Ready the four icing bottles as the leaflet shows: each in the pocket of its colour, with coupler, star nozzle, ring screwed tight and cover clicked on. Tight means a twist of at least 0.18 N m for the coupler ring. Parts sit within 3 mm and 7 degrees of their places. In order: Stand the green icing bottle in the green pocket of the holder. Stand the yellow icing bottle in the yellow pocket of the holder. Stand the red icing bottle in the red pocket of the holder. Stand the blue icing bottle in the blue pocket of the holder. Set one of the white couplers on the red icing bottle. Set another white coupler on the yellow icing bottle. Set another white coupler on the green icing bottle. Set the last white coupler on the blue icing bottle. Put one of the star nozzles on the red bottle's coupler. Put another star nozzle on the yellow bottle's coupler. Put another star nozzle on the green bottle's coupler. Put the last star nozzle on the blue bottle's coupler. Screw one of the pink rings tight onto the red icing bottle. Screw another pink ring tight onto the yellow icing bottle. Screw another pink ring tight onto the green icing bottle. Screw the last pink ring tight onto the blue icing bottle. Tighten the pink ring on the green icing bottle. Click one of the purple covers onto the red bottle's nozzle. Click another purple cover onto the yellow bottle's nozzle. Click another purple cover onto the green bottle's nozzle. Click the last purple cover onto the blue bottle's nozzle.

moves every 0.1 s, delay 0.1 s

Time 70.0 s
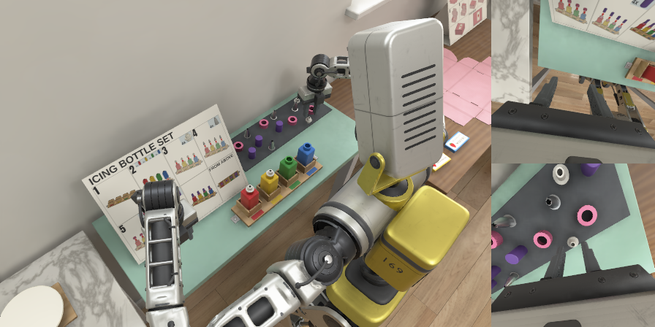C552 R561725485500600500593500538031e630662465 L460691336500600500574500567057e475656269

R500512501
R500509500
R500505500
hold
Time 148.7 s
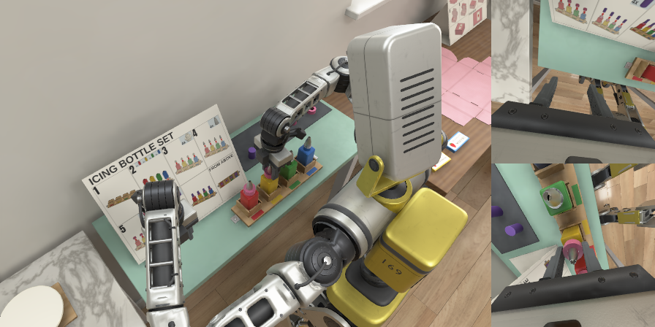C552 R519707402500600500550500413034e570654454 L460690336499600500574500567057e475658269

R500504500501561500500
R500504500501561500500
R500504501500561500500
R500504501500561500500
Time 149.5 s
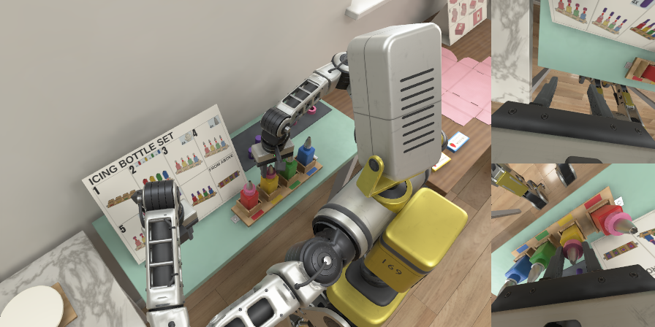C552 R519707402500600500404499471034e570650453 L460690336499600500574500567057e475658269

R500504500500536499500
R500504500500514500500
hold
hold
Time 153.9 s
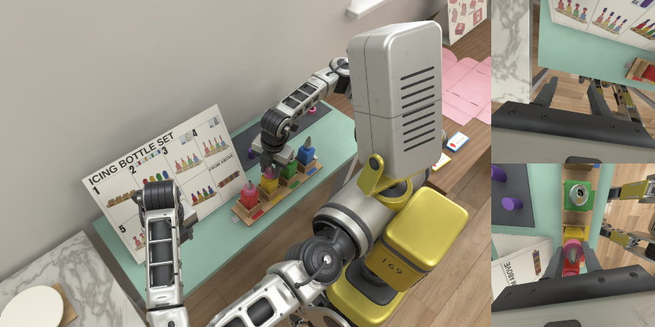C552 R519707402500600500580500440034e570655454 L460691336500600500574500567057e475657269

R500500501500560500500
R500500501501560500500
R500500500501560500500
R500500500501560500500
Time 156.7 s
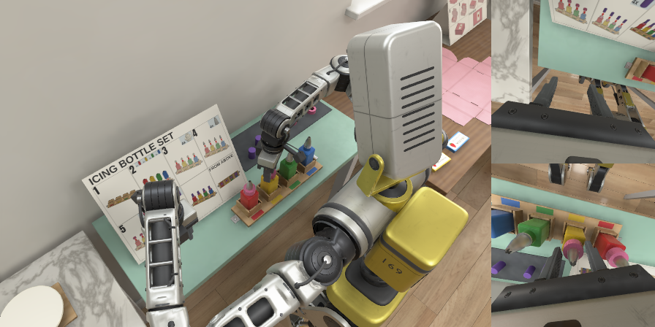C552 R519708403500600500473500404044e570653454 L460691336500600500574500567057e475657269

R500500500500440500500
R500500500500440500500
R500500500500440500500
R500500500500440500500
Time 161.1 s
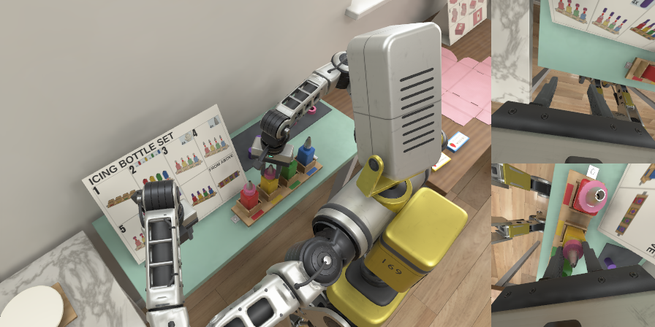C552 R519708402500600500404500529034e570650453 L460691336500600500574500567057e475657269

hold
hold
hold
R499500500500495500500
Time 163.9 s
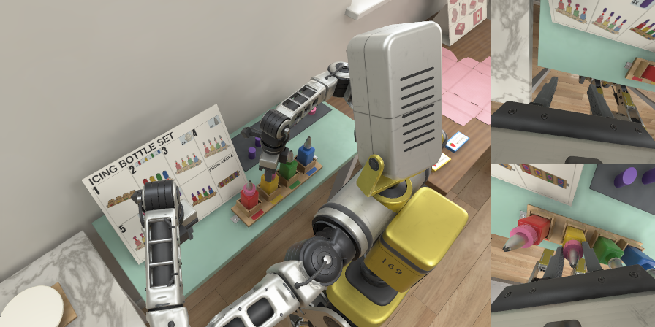C552 R519709402500600500522500598034e570659454 L460691336500600500574500567057e475657269

R500500500500498500500
R500500500500500500493
R500500500500500500504
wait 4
R500500500500524500500
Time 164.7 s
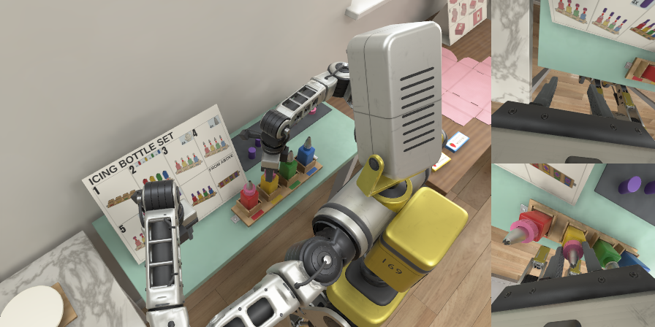C552 R519709402500600500517500599034e569659454 L460691336500600500574500567057e475657269

R500500500500548500500
R500500500500556500500e499495499
R500500500500556500500
R500500500500557500500
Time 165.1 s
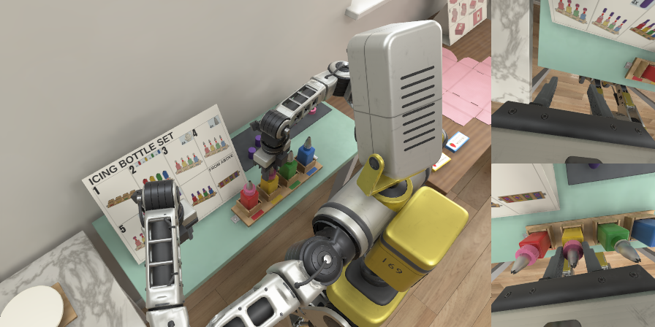C552 R519709403500600500574500567034e569658454 L460690336500600500574500567057e475657269

R500500500500557500500
R500500500500557500500
R500500500500557500500
R500500500500557501500
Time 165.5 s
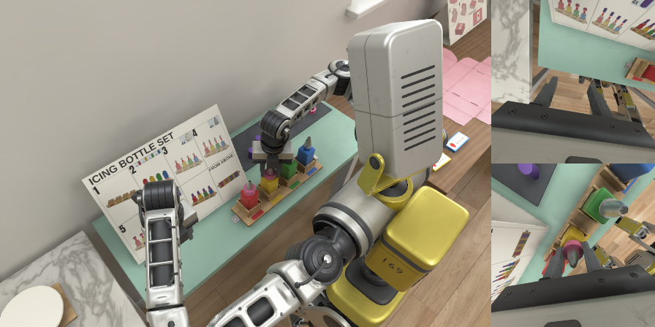C552 R519709403500600500599500489034e569657454 L460691336500600500574500567057e475656269

R500500500500557501500
R499500500500557500500e501494500
R499500500500557500500
R499500500500557500500
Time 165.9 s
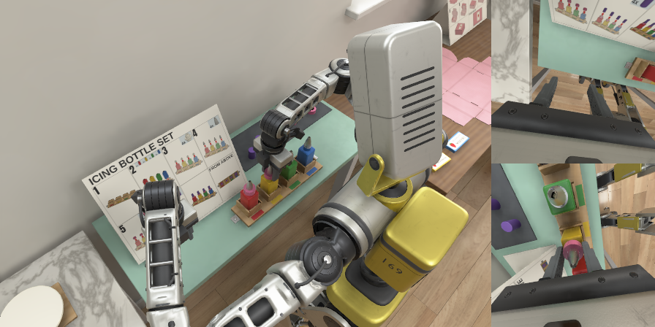C552 R519709403500600500557499418034e570656454 L460691336500600500574500567057e475657269

R499501500501558501500
R499501500501558501500
R500501501500557500500
R500501501500557500500
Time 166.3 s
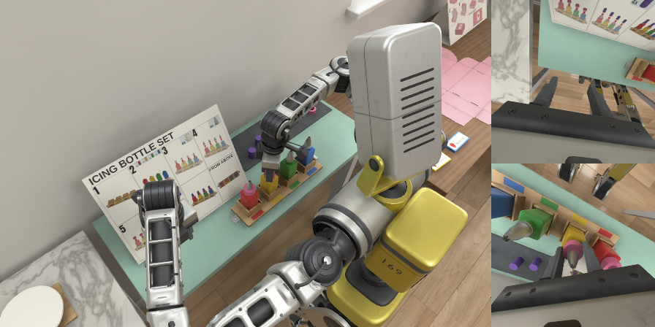C552 R519709402500600500476500403034e570654454 L460690336499600500574500567057e475657269

R500501501500557500500
R500501500501557500500
R500501500501556500500
R500501500500551500500
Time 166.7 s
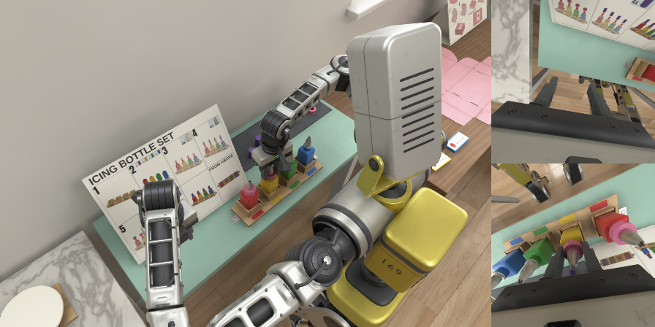C552 R519709402500600500411500454034e570653454 L460691336500600500574500567057e475657269

R500501501500544500500
R499500501500534500500
R499500501500526500500
R500500501500519500500
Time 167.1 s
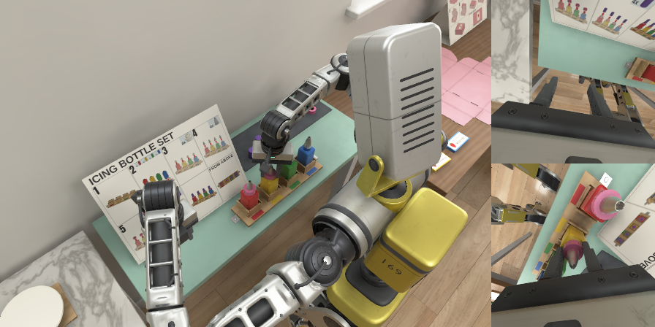C552 R519709402500600500400500510035e570651453 L460691336500600500574500567057e475657269

R500500500500513500500
R499500499500508500500
R499500500500505500500
hold
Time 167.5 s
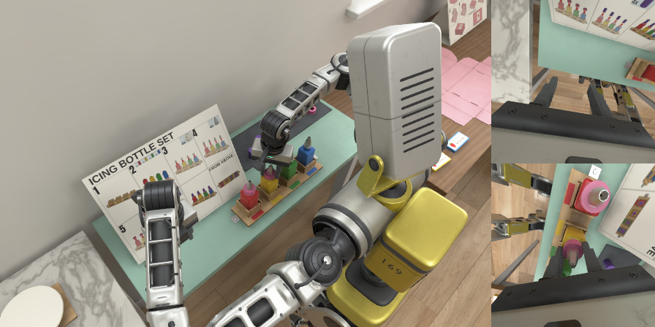C552 R519709403500600500404500527034e570651453 L460690336499600500574500567057e475657269

hold
R500500500500506501492
R500500500500511501500
R499500500500511500500
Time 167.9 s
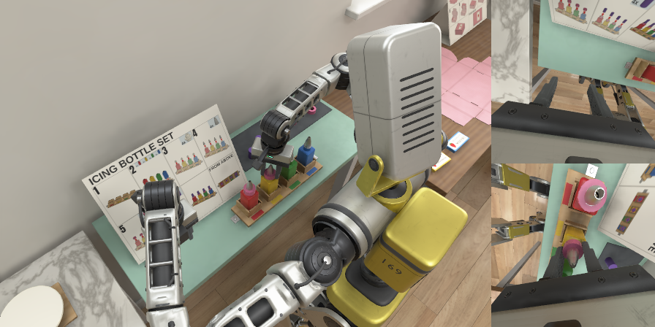C552 R519709403500600500405500533034e570651453 L460691336500600500574500567057e475657269

R499500500500510500500
R499500500500507500500
R499500500500505500500
hold
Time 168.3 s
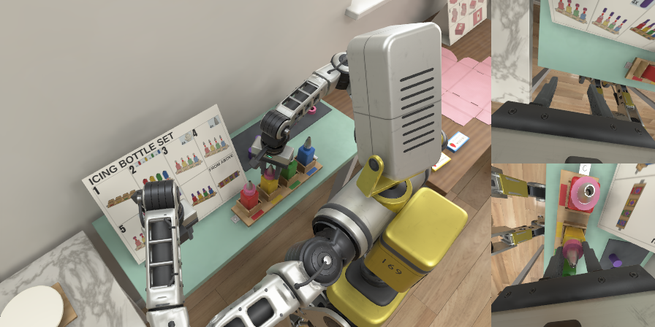C552 R519709403500600500409500541034e570651453 L460690336499600500574500567057e475657269

hold
R499500500500502500513
hold
hold
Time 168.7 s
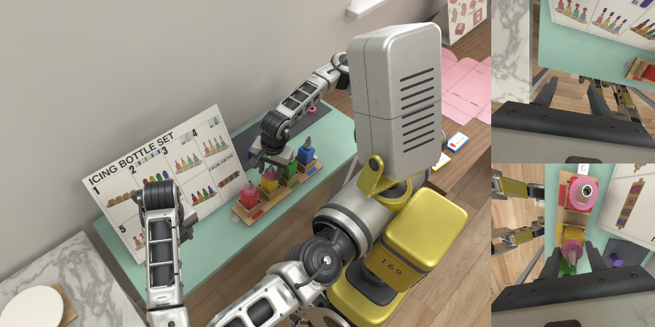C552 R519709403500600500410500543047e570651453 L460691336500600500574500567057e475657269

hold
R501499500
R500491500
R500480501
R501470507500498500500
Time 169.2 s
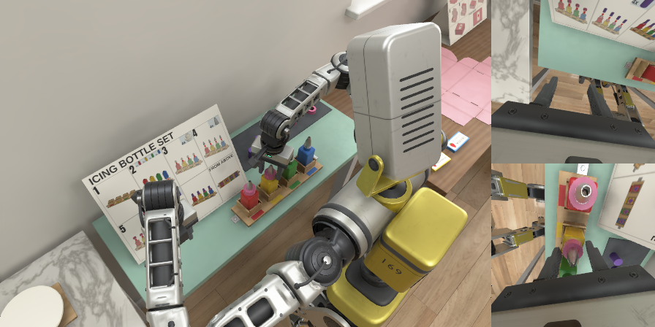C552 R519708403500600500410500544047e570650453 L460691336500600500574500567057e475657269

R502467516500492500500
R503480533500477500500
R505497547500462500500
R506510553500455500500
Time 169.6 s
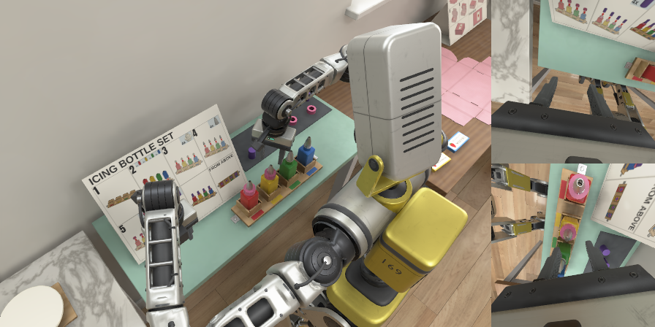C552 R519696410500600500404500529047e575645456 L460691336500600500574500567057e475657269

R506515554500454500500
R507517553500454499500
R509517552500453500500
R513517551501453500500e527508509
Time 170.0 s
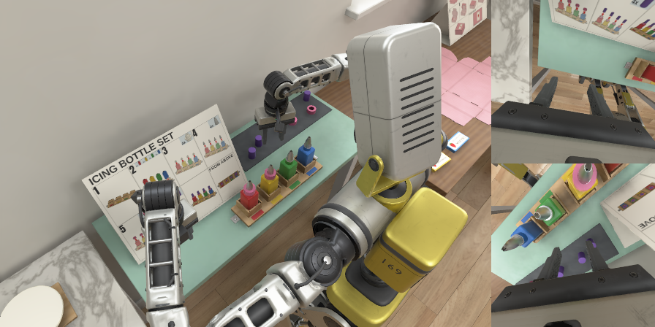C552 R522701433500600499407500463047e588653463 L460691336500600500574500567057e475657269

R517516550501453500503
R520516548500453500500
R523517547500454500500
R526517546500454501500
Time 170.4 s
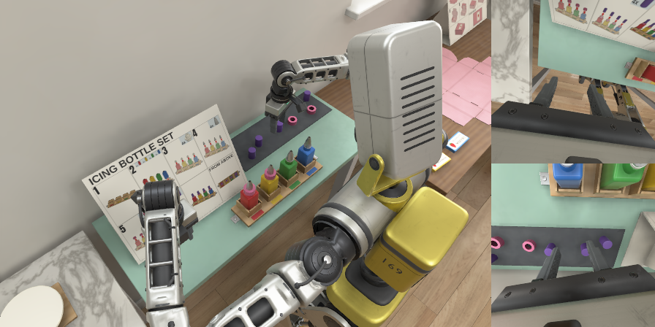C552 R529709455500600500453500412050e600657466 L460691336500600500574500567057e475657269

R527517545500453501500
R527518543500454500500
R524519539501459500500
R519518530501475500500
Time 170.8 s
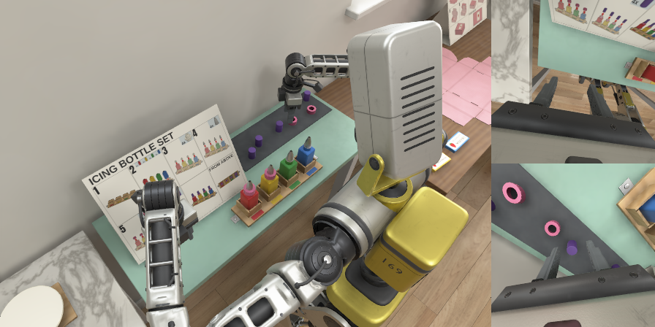C552 R540716475500600499519499402050e612661468 L460691336500600500574500567057e475657269

R512516519
R506510509500498500500
hold
hold
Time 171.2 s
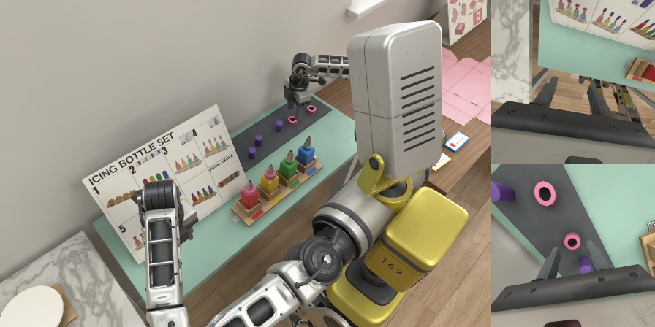C552 R546723484500600500541500409050e616664467 L460691336500600500574500567057e475657269

hold
hold
R499508500
R499516500
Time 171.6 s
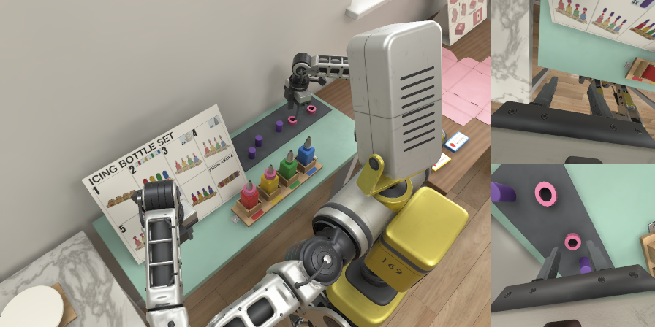C552 R546723484500600500541500409050e616664467 L460691336500600500574500567057e475657269

R499521500
R499519500
R499516500
R499511500500500500460
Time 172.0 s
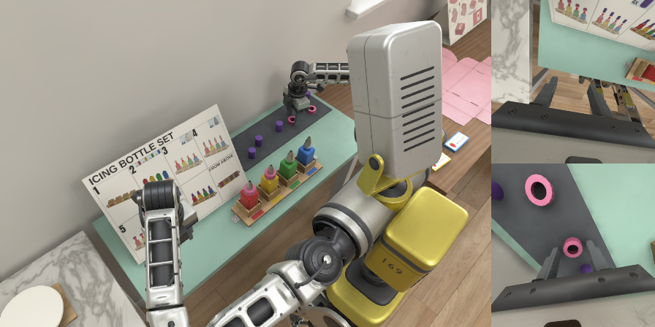C552 R545731484500600500541500409050e615667467 L460691336500600500574500567057e475657269

R500506500500500500460
R500502500500500500466
hold
R500500500
R500494499
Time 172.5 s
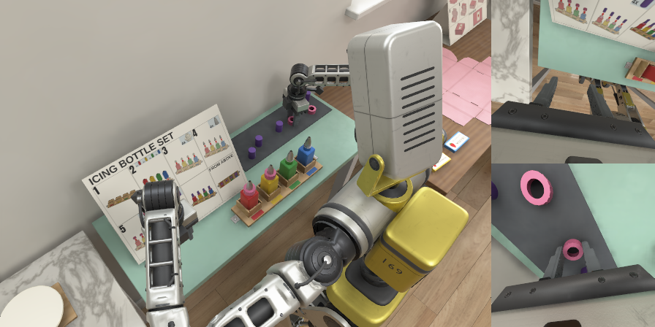C552 R545733484500600500540500409034e614668467 L460691336499600500574500567057e475657269

R499485496500497500500
R497477485500484500500e501486501
R496474474500468500500e501485501
R495474468500456500500
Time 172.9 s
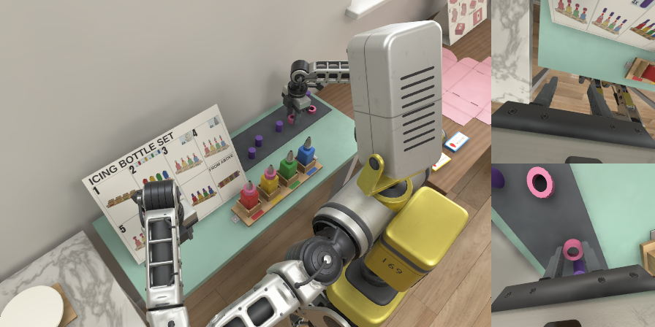C552 R544726480500600500555500417034e615665467 L460690336500600500574500567057e475657269

R494476465500450499500
R494478463500448499500
R494479463499447500500
R494479463499447500500
